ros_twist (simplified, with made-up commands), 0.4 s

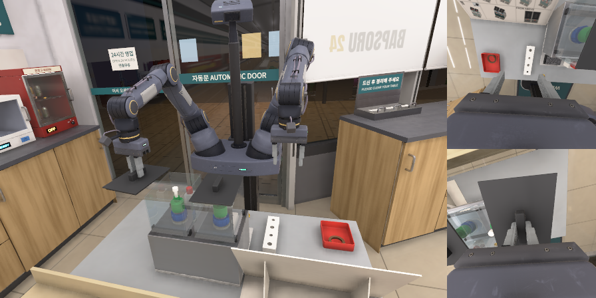R 597 -215 1096, 0 0 -100, -14 -99 0, 17. L 456 275 1101, 0 -1 -100, -1 -100 1, 72. Base. Camera 1234 288 1460, -89 -27 -37, -26 96 -7

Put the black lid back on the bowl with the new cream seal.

right_twist: {linear: {x: -0.068, y: 0.204, z: -0.015}, angular: {x: 0.00, y: 0.02, z: 0.27}}
right_gripper: {position: 0.000}
left_twist: {linear: {x: 0.000, y: 0.000, z: 0.000}, angular: {x: 0.00, y: 0.00, z: 0.00}}
left_gripper: {position: 0.072}
cmd_vel: {linear: {x: 0.000, y: 0.000}, angular: {z: 0.000}}
